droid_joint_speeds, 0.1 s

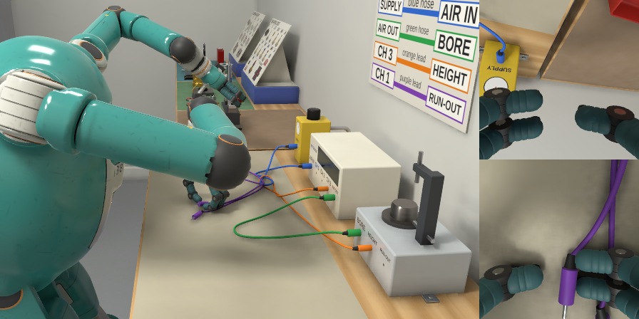R joints 83 29 -71 112 75 -93 149, 339 22 -1, 0 2 -100, 63 -78 -2, 23, tips 0 -20 130, 12 19 130, -12 20 130. L joints 65 105 -52 138 50 -68 -6, 467 384 173, 70 23 -68, -28 96 4, 23, tips 0 20 129, 12 -20 131, -12 -19 130. Torso joints 463. Base. Camera 272 -1070 512, 13 93 -34, 99 -13 2

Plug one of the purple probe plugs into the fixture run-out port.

[0.10, -0.17, 0.07, -0.60, 0.61, -0.27, -0.35, 0.82, 0.000, 0.000, 0.000, 0.000, 0.000, 0.000, 0.000, 0.000, 0.000, 0.00, 0.00, 0.00, -0.01, 0.00, 0.00, 0.00, 0.82, 0.000, 0.000, 0.000, 0.000, 0.000, 0.000, 0.000, 0.000, 0.000, 0.000, 0.000, 0.000, 0.00]
